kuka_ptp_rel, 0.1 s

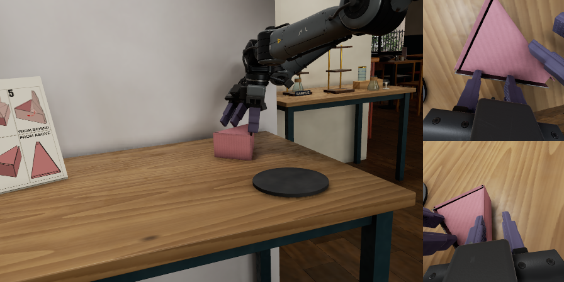R joints 49 -2 45 18 -36 -65 -67, 666 -112 90, 20 73 -65, 95 -31 -5, 30. L joints 41 -18 -31 40 -16 -78 66, 577 -75 85, 11 3 -99, 26 -97 0, 40. Torso joints 546. Base. Camera 255 907 306, 41 -88 -24, -91 -41 -6

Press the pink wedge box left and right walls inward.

R: PTP_REL {A1 -0.93, A2 -0.43, A3 -0.72, A4 3.09, A5 -2.85, A6 -1.89, A7 3.09}
R: GRIP(29.7)
L: PTP_REL {A1 0.12, A2 0.00, A3 0.04, A4 -0.14, A5 0.01, A6 0.06, A7 -0.05}
L: GRIP(40.1)
